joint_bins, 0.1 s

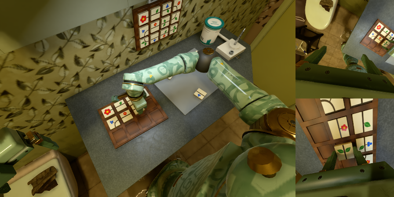R joints 89 29 -88 97 -132 108 -40, 486 -115 52, 1 0 -100, 95 -30 1, 51. L joints 135 43 -103 92 164 -128 95, 464 238 320, 0 0 -100, 0 -100 0, 110. Torso joints 341. Base. Camera 244 69 682, 33 -35 -88, -74 -67 -1

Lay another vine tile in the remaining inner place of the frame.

127 127 128 128 127 127 129 111 128 128 128 128 128 128 128 255 128 128 128 128
